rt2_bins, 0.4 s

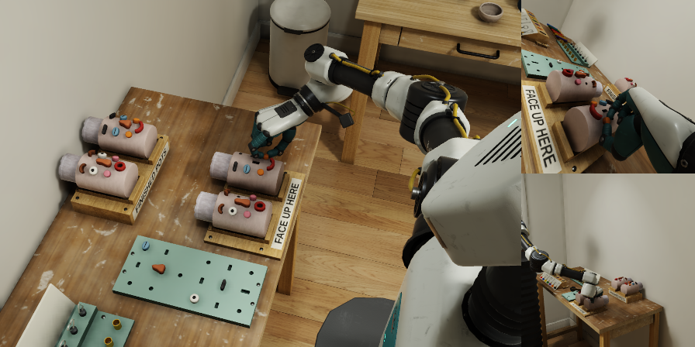R 345 -549 80, 28 32 -91, 70 58 42, 2, tips 18 34 106, 19 58 108, 6 45 64, -10 43 57, -22 41 52. Base. Camera 140 286 1107, 15 -60 -78, -97 -25 1

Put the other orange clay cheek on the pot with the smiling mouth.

0 127 127 127 128 128 128 247 128 124 129 128 131 129 128 128 128 128 128 128 128 128 128 128 128 128
